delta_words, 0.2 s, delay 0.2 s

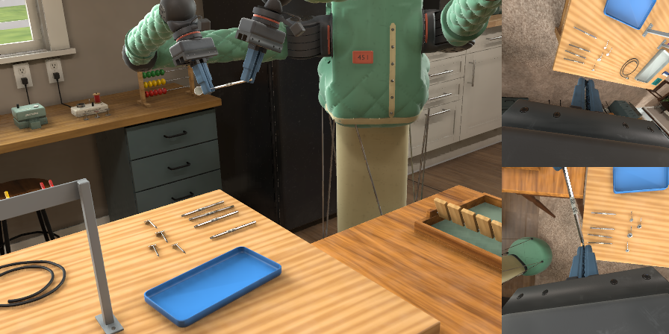R -124 304 1349, 30 90 -31, -63 -6 -77, 2. L -23 265 1271, -36 92 -16, -65 -37 -66, 5. Camera 1402, -2 36 93, 100 6 0

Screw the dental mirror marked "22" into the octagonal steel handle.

R left 1 down 1 near 1 tipaway 16 ccw 6 tipright 13 close 2 L right 1 down 2 away 2 tipnear 12 cw 4 tipleft 9 close 5
